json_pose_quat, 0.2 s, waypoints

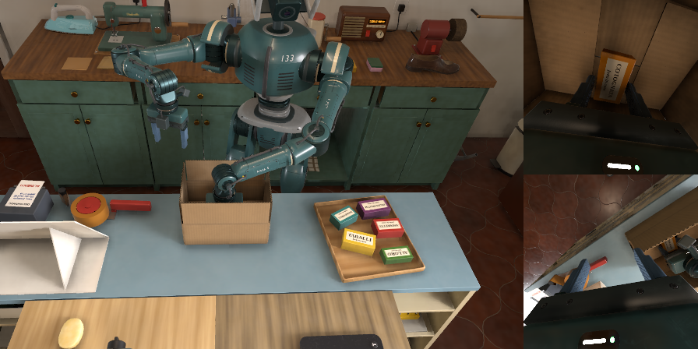R 450 -216 241, 0 0 -100, 1 100 0, 80. L 551 -2 36, 0 0 -100, -34 94 0, 55. Base. Camera 1325 285 1056, -70 -16 -69, -28 96 6
{"right": {"position": [0.450, -0.216, 0.241], "rotation": [0.000, -0.003, -1.000, 0.000], "gripper": 0.080}, "left": {"position": [0.551, -0.002, 0.036], "rotation": [0.001, 0.174, -0.985, -0.002], "gripper": 0.055}, "base": [0.000, 0.000, 0.000]}

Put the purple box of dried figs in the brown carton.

{"right": {"rotation": [0.000, -0.006, -1.000, 0.000]}, "left": {"position": [0.551, -0.002, 0.038], "rotation": [0.001, 0.175, -0.985, -0.002]}}
